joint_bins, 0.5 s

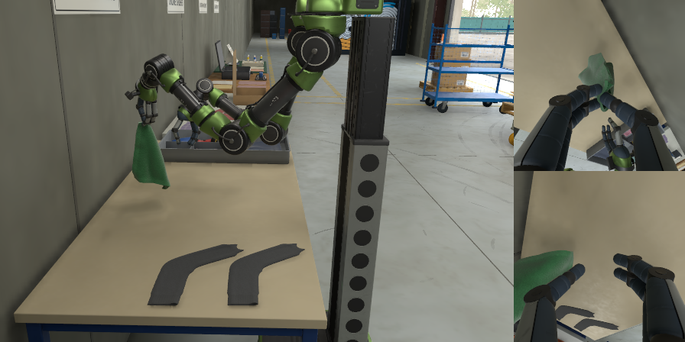R joints 19 12 110 44 -92 137, 563 -278 1041, 10 19 -98, -76 -62 -20, 40, tips 0 -29 145, 12 28 146, -12 28 147. L joints -18 36 98 24 -84 163, 662 -40 1180, 13 -20 -97, 70 -68 23, 0, tips 0 9 144, 12 -4 147, -12 -3 146. Torso joints 713. Base. Camera 252 1596 1556, 0 -95 -32, -100 -1 2

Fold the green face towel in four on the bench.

131 129 126 130 128 126 83 128 128 128 128 128 128 128 128 128 126 129 126 126 129 129 0 128 128 128 128 128 128 128 128 128 128 128 130 128
